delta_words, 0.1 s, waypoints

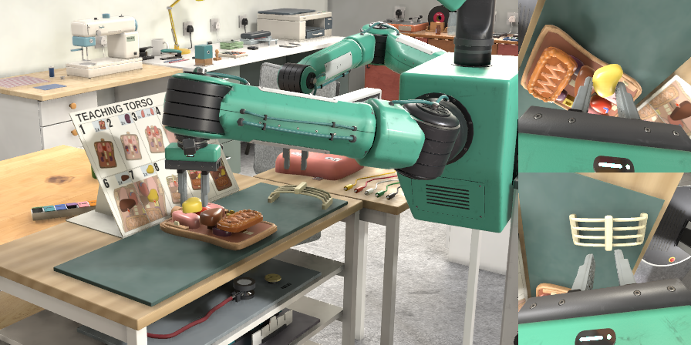R 87 519 1796, 0 100 0, 98 0 -21, 30. L -141 534 1572, 0 100 0, -99 0 17, 34. Camera 1411, 0 29 96, 100 0 0

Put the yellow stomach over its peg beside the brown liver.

R right 18 up 1 away 22 cw 9 L right 37 down 1 away 36 ccw 16 close 3
